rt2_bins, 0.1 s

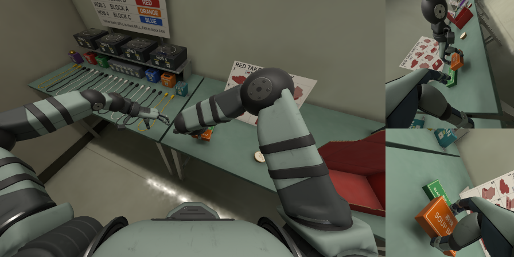R 494 -45 889, -5 -17 -98, 96 -29 0, 53, tips 13 6 105, 20 71 105, 6 71 105, -9 34 49. L 498 167 947, 4 -17 -98, -18 97 -18, 81, tips 12 9 104, 20 -88 105, 5 -88 105, -8 -34 56. Base. Head 0 54. Camera 128 3 1432, 59 0 -81, 0 -100 0

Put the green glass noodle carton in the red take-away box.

0 126 124 130 128 128 141 136 128 128 128 128 128 128 128 128 128 128 128 128 131 119 127 132 128 139 0 128 128 128 128 128 128 128 128 128 128 128 128 128 128 128 128 128
